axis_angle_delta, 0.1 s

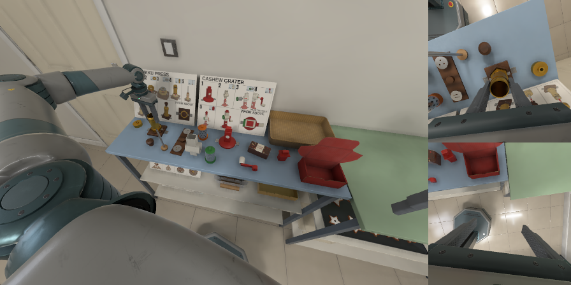R 416 -369 282, 0 0 -100, 0 -100 0, 128. L 506 651 97, 0 0 -100, -10 100 0, 50. Base. Head 29 50. Camera 122 38 641, 56 31 -77, 48 -88 0

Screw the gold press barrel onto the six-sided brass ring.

right position: 0.0 0.0 0.0; rotation: 0.65 -0.76 0.02 0.1
left position: 0.1 -0.1 0.0; rotation: -0.54 0.84 0.00 0.1; gripper: 6.5
